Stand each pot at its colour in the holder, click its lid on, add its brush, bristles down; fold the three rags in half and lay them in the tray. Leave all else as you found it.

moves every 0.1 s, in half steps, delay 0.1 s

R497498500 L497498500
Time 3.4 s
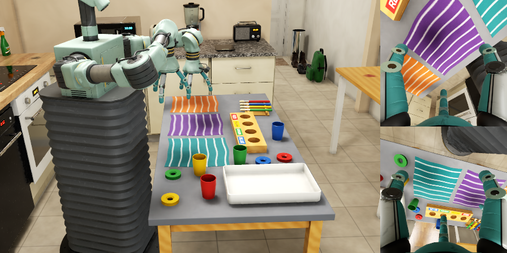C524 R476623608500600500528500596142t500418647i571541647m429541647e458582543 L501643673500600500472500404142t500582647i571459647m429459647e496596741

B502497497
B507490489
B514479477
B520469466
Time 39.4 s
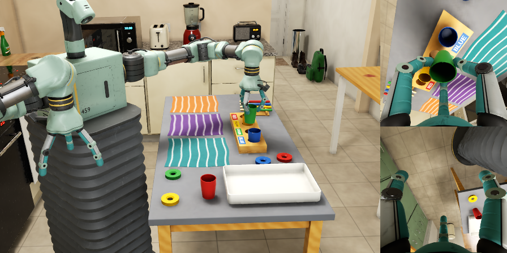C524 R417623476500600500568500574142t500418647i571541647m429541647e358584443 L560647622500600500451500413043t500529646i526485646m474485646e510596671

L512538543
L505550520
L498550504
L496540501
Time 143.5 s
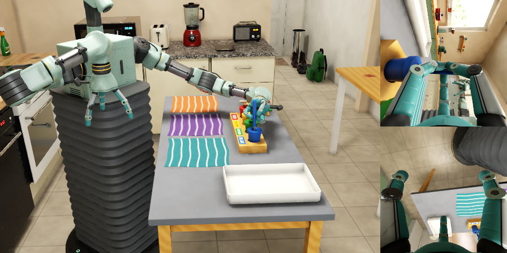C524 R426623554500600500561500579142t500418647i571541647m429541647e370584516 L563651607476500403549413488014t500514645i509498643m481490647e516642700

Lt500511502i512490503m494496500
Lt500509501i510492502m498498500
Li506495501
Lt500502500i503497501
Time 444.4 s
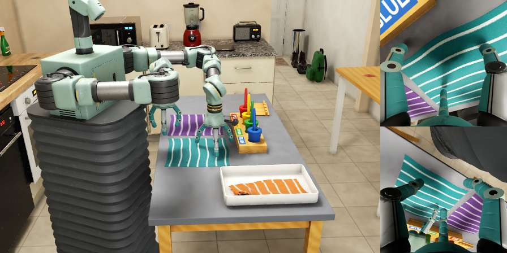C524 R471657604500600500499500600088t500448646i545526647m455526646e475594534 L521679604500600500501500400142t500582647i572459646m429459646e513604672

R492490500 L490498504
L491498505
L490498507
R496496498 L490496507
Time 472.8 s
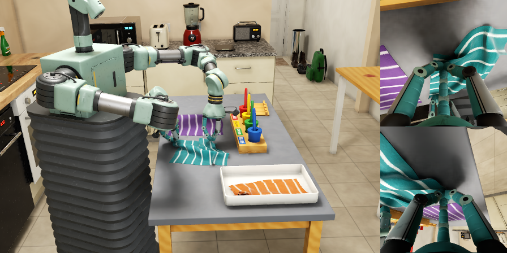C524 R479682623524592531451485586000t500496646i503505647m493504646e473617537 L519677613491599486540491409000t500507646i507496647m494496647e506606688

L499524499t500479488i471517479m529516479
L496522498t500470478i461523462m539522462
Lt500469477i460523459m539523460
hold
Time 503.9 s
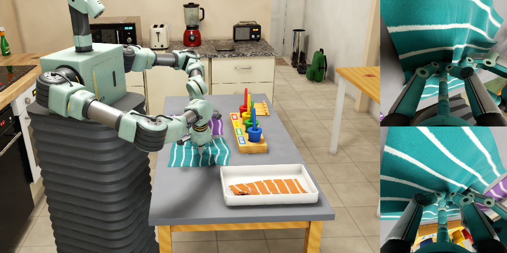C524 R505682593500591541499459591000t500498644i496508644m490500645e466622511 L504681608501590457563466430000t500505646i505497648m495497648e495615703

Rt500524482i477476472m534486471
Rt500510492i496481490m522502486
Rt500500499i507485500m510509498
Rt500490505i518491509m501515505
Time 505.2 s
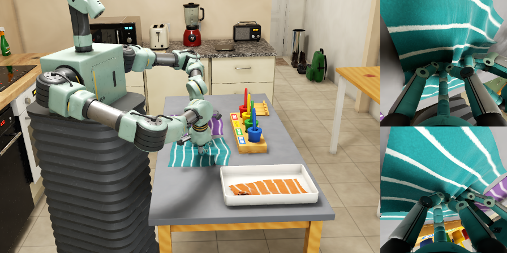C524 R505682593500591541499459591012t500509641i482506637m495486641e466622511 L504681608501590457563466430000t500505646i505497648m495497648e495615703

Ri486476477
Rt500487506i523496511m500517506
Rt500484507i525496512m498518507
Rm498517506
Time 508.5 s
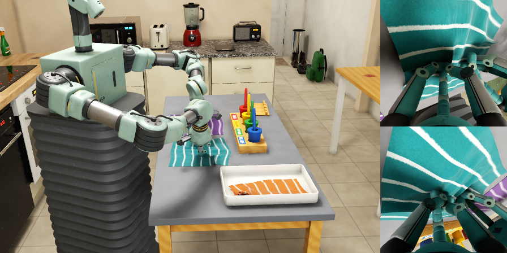C524 R505682593500591541499459591024t500515638i475504632m501481637e465622511 L504681608501590457563466430000t500505646i505497648m495497648e495615703

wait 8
Ri495478485
R497492497t500508492i495483487m524501481 L499494501t500472479i463522463m537522463
R498482491t500494501i507491500m512507494 L497484506t500487490i479513482m521513482
R505470485t500476508i526502511m493517506 L505474512t500504498i500500495m499500495
R518462478t500472509i534507514m484523509 L516462518t500510500i508495498m491495498
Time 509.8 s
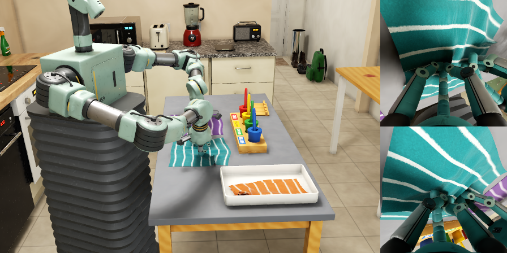C524 R505680593500591541499459591024t500514637i475504631m499480637e465621511 L504680609501590457563466430000t500506646i506497648m495497648e495614703

R539464478t500472511i535508515 L539464519t500509501
R563474480t500483506m494517505 L560474516i506496501
R579484485t500493501i514499504m500510501 L577486511
R587490486m501506501 L585492507
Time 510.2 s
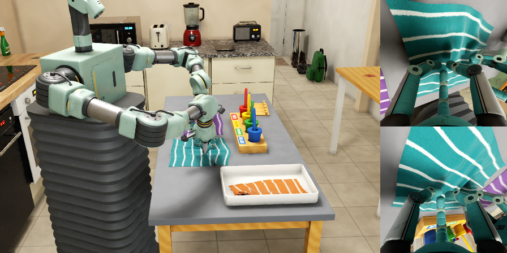C524 R513675589500591541499459591014t500485647i509511646m485503646e468616513 L512675612501590457563466430014t500516647i513493646m487492646e494611705

R580496487 L578496505
R567500491 L565500503
R547508492 L545508502
R526516496t500500501 L525518501
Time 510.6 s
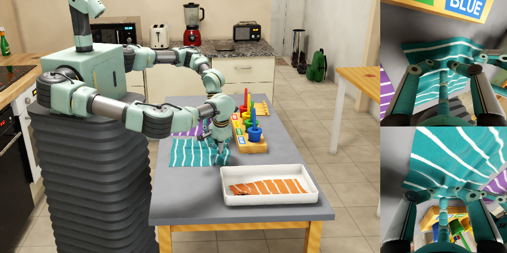C524 R527675587499591541499459591016t500484646i514508646m486508647e471615522 L525675613500590457563466430016t500516647i513492647m486492646e496611702

R510524496 L510526499
R500528500 L501528499
R499522499 L499522499
R497514500
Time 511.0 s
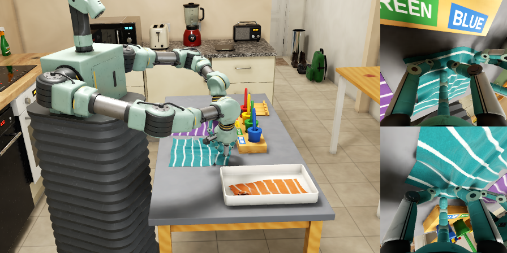C524 R529680587499591541498459591016t500484647i514508646m486508647e471617524 L527680613500590456563466430016t500516647i513492647m486492646e497613701

hold
hold
hold
R496500525t500498501 L498498474i501499500e517502477
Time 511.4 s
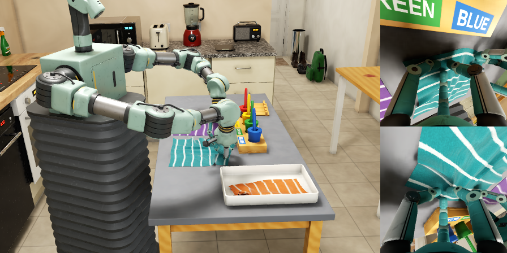C524 R529681587500591541499459591015t500486646i514508646m486508647e471617524 L527681613501590457563466430015t500516647i513493646m486492646e497613701

R496500547t500497501 L498498453e526504463
R496500547 L498498453i502499501e526504463
hold
hold
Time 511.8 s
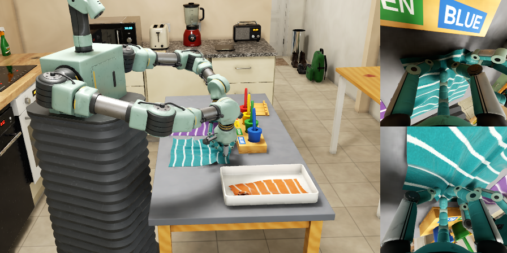C524 R530680592500591540499460591016t500485646i514508646m486508647e472617529 L528681607501590457563466430016t500516647i513492646m486492646e500613696

R494500505
L497500497
Rt500497501
R496496498 L497494500i502500501
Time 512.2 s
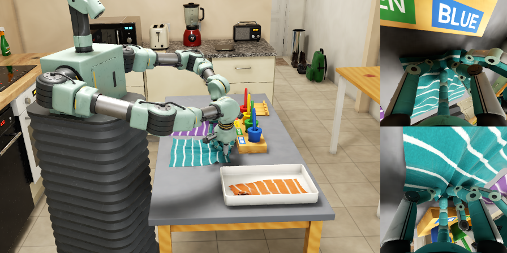C524 R530680593500591540499460591016t500484646i514508646m486508647e472617529 L528681607501590457563466430016t500516647i513491646m486492646e500613696

R495486494 L497484506
R494470487 L497470511
R492454480t500499501 L495454518i500501500
R478450479t500501500 L478452520500502503500i499500500
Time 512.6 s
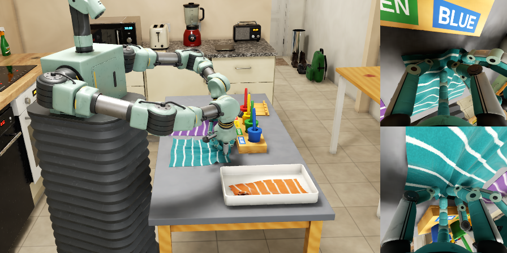C524 R529677592500591541498459591018t500482647i514508646m486508647e472615526 L528677609501590457563466430017t500516647i515492647m486492646e499612698

R454460479t500502500 L455460519500502506500
R427474485 L429474514502506511500
R404488490 L406486510504506513500
R388494493 L393492508505508517500
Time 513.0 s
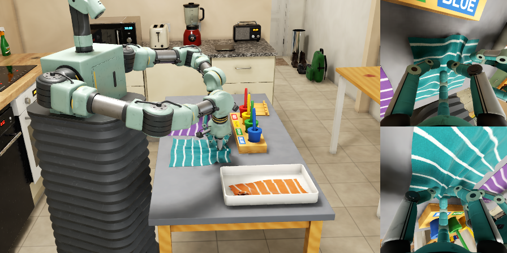C524 R520672589500591541498459591016t500484647i514508646m486508647e469613515 L518672611495590457563469428016t500516647i514492647m486492646e497609702

R381496494 L385496507505508517500
R381496494 L383496508505508517500
R381496494 L383496508505508517500
R387496494 L391496507505508517500
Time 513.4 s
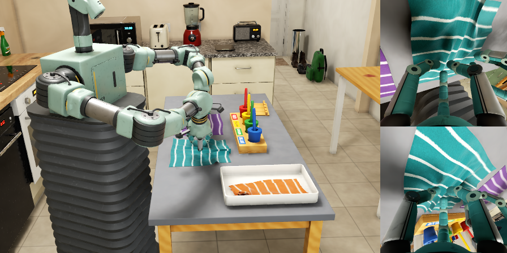C524 R500672588500591541499459591016t500484647i514508646m486508647e464616504 L498672613485590460562477425016t500516647i514492647m486492646e494610705

R397496494 L401496506503506516500e497498503
R414498494 L416496506504506513500
R435498497 L438496503504504510500
R458498498 L459496502
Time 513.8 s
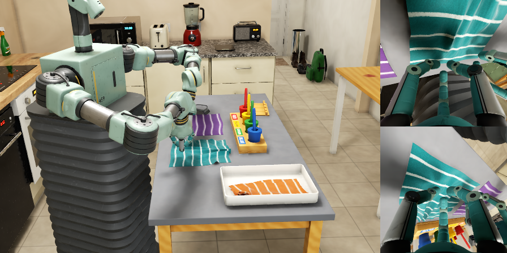C524 R485672588500591541499459591016t500484647i514508646m486508647e460617498 L483671614476590463561484422016t500516647i514492647m486492646e494609706

L477498499501502504500
R490498498
R496498498 L496498498
hold
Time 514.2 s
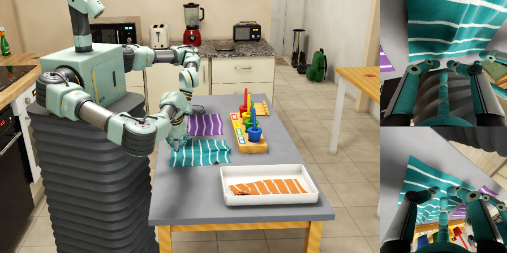C524 R482672588500591541499459591016t500484647i514508646m486508647e459618497 L481671615474590464561485422016t500516647i514492647m486492646e494610706

hold
R496494501497500500500t500492500i507505501m494504500 L506494497502502496500t500508500i507496500m493496500
R493492504494500500500t500484500i514509501m486508500 L517492495505506493500t500517500i514492500m485492500
R490486509492500500500t500477499i520512500m480512500 L537488490508510488500t500523500i520488500m479488500
R488482514489500499500t500475500i523513500m477514500 L553486487509514483500t500521500i519489500m481489500
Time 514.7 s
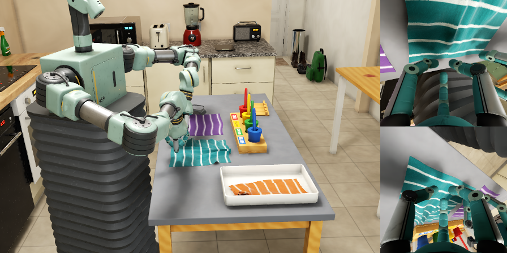C524 R482671588500592539499461592038t500472647i523513647m477513647e460616499 L483671614476591465559485420038t500528647i523487647m477487646e495609704

R485478519484500501500t500480500i519511500m481511500 L566484483511518479500
R483476520482500501500 L573482480514522477500
R482476522482500501500i506503499 L575486478515522475500
R482478522482502498500 L573488477514524477500
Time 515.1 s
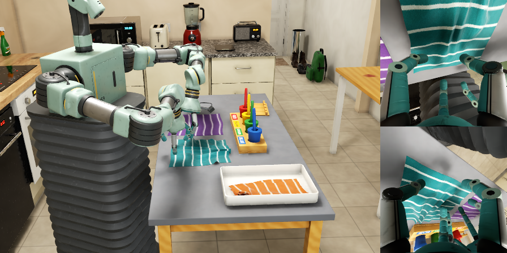C524 R480668591499595530499470595085t500449647i544525647m456525647e466610505 L495669612483595474548484414073t500545647i538478647m462478646e502606696

R482480522483502496500 L568494476514524479500
R483482523485500495500 L561498477515528484500
R483484523485500495500 L555502477515530487500
R483486526486500494500 L554506476515530487500
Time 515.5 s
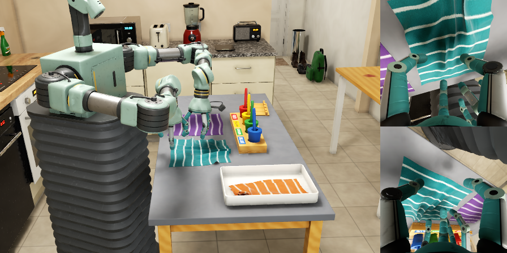C524 R477665594501598521499479598088t500448647i545526646m455526647e470604514 L507668608491598484533487406074t500545647i539477647m461478646e507602686

R484486528486502494500e520466555 L552508474515530487500
R484488528487502495500 L552510474515530487500
R486488526487502495500 L548510475515528489500
R486488523487500495500 L545508478513526491500
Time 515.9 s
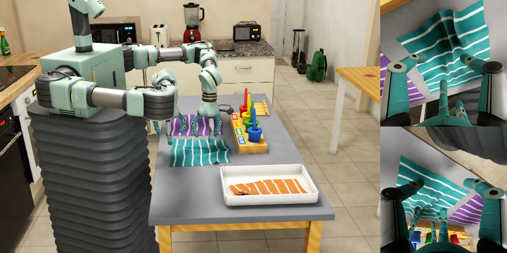C524 R475663599505599513499487599088t500448647i545526646m455526647e473599523 L516670605496600493515494401074t500545647i539477647m461478646e512599676

R488490519490500495500 L535506482510522491500
R491492514 L526504487507516493500
R493494507496500498500
L504498496
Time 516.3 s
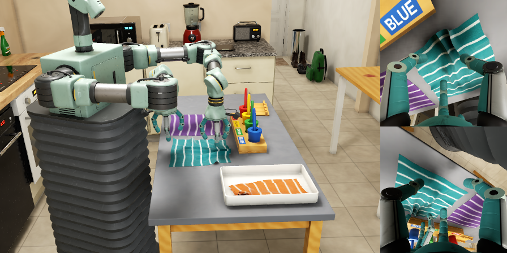C524 R474662602507599508499492600088t500448647i545526646m455526647e474596529 L523672602499600500502500400074t500545647i539477647m461478646e514598670

hold
R497498500
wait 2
L499502501t500495500i496503500m504503500
L501508504
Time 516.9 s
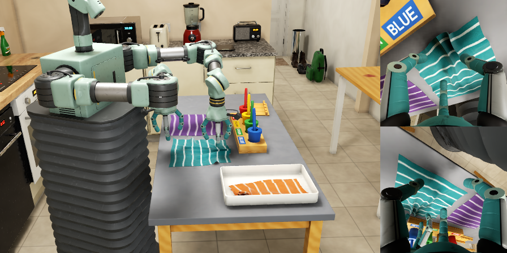C524 R474662602507600507499493600088t500448647i545526646m455526647e475596529 L523672602500600500502500400073t500545647i539477647m462478646e514598670

L504512507t500495500i495503500m504502500
L504514507t500494500i495503500m504502500
L504514507i495503500m504502500
L504514507t500496499i495502499m504502499
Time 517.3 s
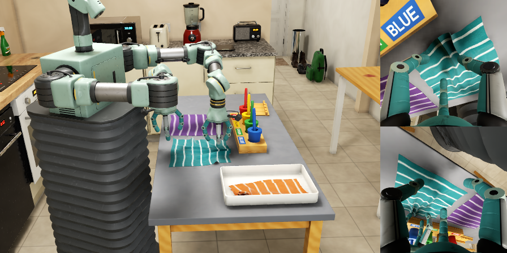C524 R474662602507600507499493600088t500448647i545526646m455526647e475596529 L524674603500600500502500400060t500538647i533481647m466481647e513599671

L503516506t500487496i483509494m516509495
L501516504t500499500i499500500m501501500
L500518503i504498501
L499516501
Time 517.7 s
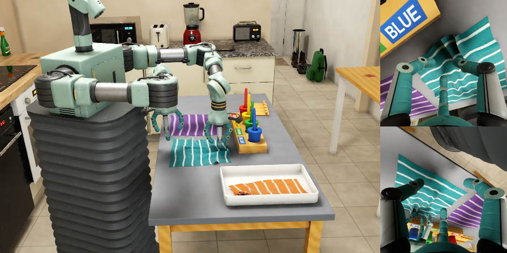C524 R474662602507600507499493600088t500448647i545526646m455526647e475596529 L525677604499600500502500400044t500531646i525485645m474485645e513601671

L499516499
L499514496500502497500
L497512494
L497510494
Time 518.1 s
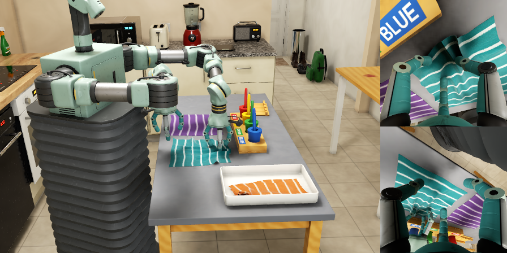C524 R474662602507600507499493600088t500448647i545526646m455526647e475596529 L525681604500600500501500400053t500534647i530483646m470483646e513603671

L496506496500500500500
hold
hold
R499498499 Lt500499500i499501500m502501500
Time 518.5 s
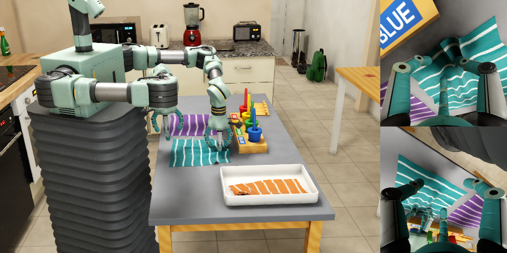C524 R474662602507600507499493600088t500448647i545526646m455526647e475596529 L525682603500600500501500400054t500534647i530482646m470483646e513603670

Lt500491498i490507497m510506497
Lt500482494i478513492m521512492
Lt500477491i473516487m526515487
Lt500487496i485508494m514508494
Lt500497500i496502499m504502499
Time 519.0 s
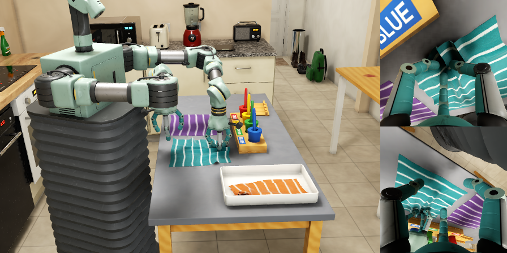C524 R474662602507600507499493600088t500448647i545526646m455526647e474596529 L525682603500600500501500400005t500514640i508496637m492495637e513604670

Lt500509504i509495506m492495506
Lt500516506i517490508m484490508
Lt500516505i518489508m482490508
Li512493504
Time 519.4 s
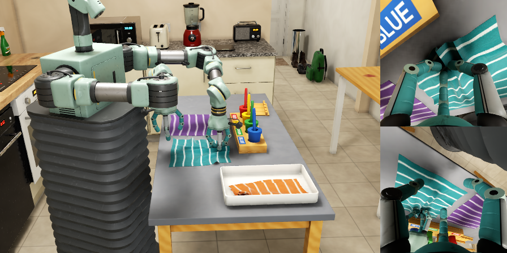C524 R474662602507600507499493600088t500448647i545526646m455526647e474596529 L525682603500600500501500400028t500524645i518490644m482490644e513604670

Lt500519503i498501500m502501500
Lt500524502i479512491m521512491
Lt500494496i456525475m544525475
Lt500497499i498501503m502501503
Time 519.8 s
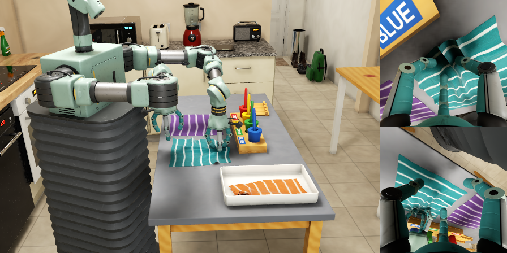C524 R474662602507600507499493600088t500448647i545526646m455526647e474596529 L525682604500600500501500400029t500542648i511494642m489494642e513604670

Lt500488499i520487507m480487507
Li520485506m480485506
Lt500496501i513491502m487491502
Li506496501m494496501
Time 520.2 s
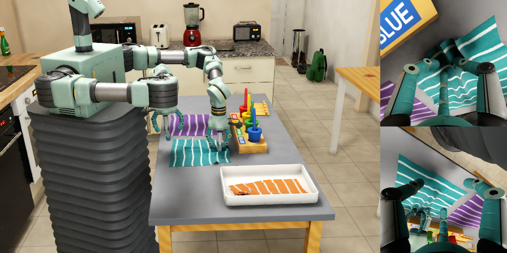C524 R474662602507600507499493600088t500448647i545526646m455526647e474596529 L525682603500600500501500400036t500530646i521488646m479488646e513604670

Li498501500m502501500
Lt500493498i490506497m510505497
Lt500488495i483509493m517509493
Lt500488495i485508493m515509493
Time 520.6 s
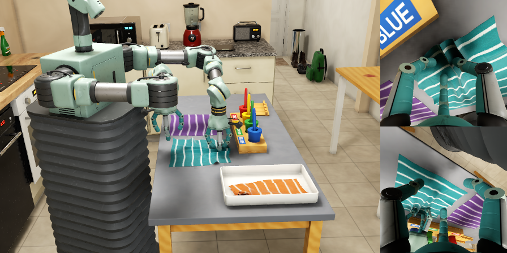C524 R474662602507600507499493600088t500448647i545526646m455526647e474596529 L525682603500600500501500400028t500525646i518490645m482490645e513604670

Lt500491497i489506495m511506495
Lt500506504i513493506m488493506
Lt500507505i513492507m487492507
hold
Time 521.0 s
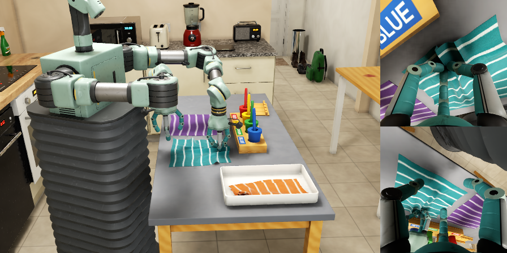C524 R474662602507600507499493600088t500448647i545526646m455526647e474596529 L525682603500600500501500400017t500520645i513493644m487493644e513604670

Lt500500501i499501500m501501500
Lt500492497i488507495m512507495
Lt500486493i480512489m520512489
Lt500501501i504498502m496498502
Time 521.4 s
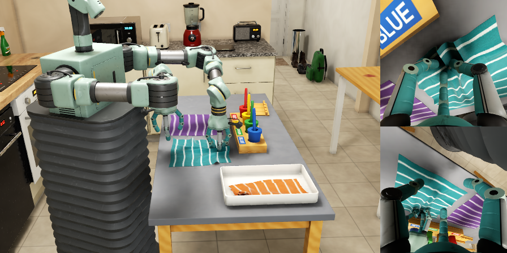C524 R474662602507600507499493600088t500448647i545526646m455526647e474596529 L525682603500600500501500400012t500517645i511494643m489494643e513604670

hold
hold
Lt500504502
Lt500503501i503498501m497498501
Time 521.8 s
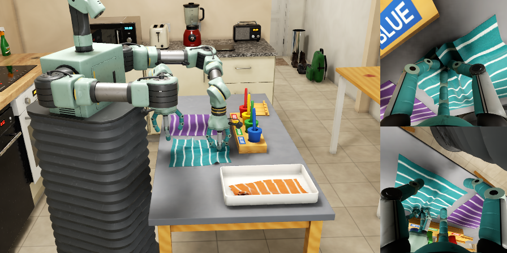C524 R474662602507600507499493600088t500448647i545526646m455526647e474596529 L525682603500600500501500400021t500519646i517491646m484491646e513604670

Lt500503501i502498501m497498501
L499496499t500502501m498498501
hold
L501494499i501499501
L509494498
L516494499m500500501
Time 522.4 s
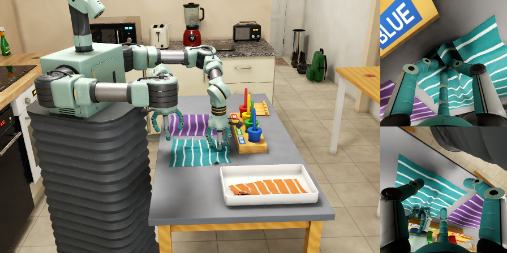C524 R474662602507600507499493600088t500448647i545526646m455526647e474596529 L525681603500600500501500400026t500521647i518489647m482489647e513603670

L518496499t500499500i499500500m501501500
L517498498i499501499
L511500498
L504502499
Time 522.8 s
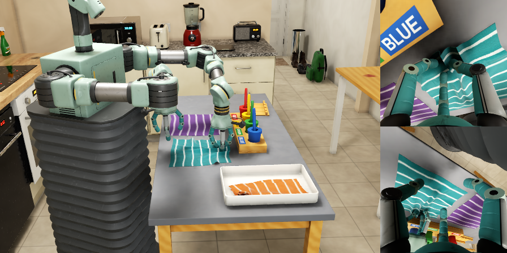C524 R474662602507600507499493600088t500448647i545526646m455526647e474596529 L529681603500600500501500400025t500520647i518490647m482490647e514603669

hold
hold
Lt500496498i498501499m504502498
L499500499t500489496i489506495m513507494
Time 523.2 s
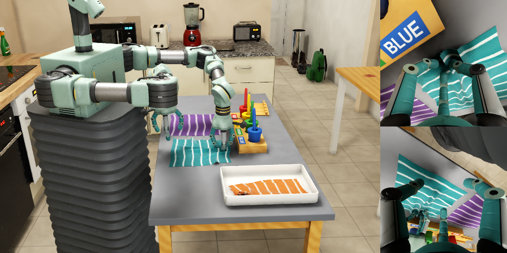C524 R474662602507600507499493600088t500448647i545526646m455526647e474596529 L529682603500600500501500400024t500520647i517490646m482490647e513603669

Lt500483492i481511489m521512488
Lt500483491i479512486m521512486
Li485509490m515509490
Lt500488494i487508492m514508491
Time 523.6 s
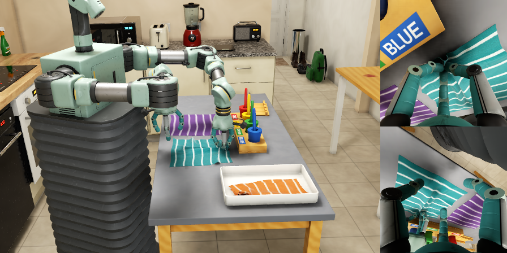C524 R474662602507600507499493600088t500448647i545526646m455526647e474596529 L529682603500600500501500400000t500510643i506496641m494496641e514603669

Lt500486493i485509490m516509489
Lt500478486i477514480m525514479
Lt500477484i475515478m526515477
Lt500477484m526516477
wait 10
L497492500
L497484500
L496478498
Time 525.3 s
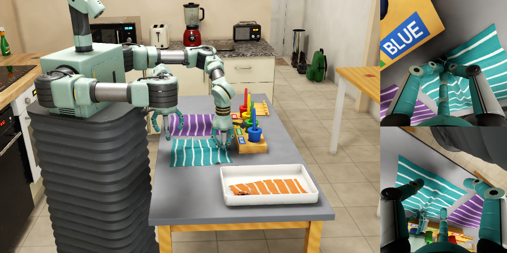C524 R474662602507600507499493600088t500448647i545526646m455526647e474596529 L529681603500600500501500400000t500510643i505496641m494497642e514603669

L496474498m527515476
L493470498t500476484
L493468498
L492464497
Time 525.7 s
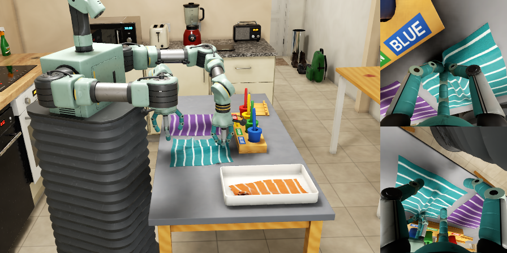C524 R474662602507600507499493600088t500448647i545526646m455526647e474596529 L529677603500600500501500400000t500509644i505496641m494496642e514600670

L493464495i475516478
L493462495
L494462497
L493462498m527516476
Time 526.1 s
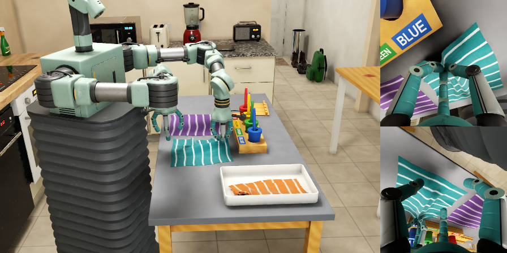C524 R474662602507600507499493600088t500448647i545526646m455526647e474596529 L528672602500600500501500400000t500509644i505496641m494496642e514597670

L493462498
L492464497i475516477
L494468497
L494478497
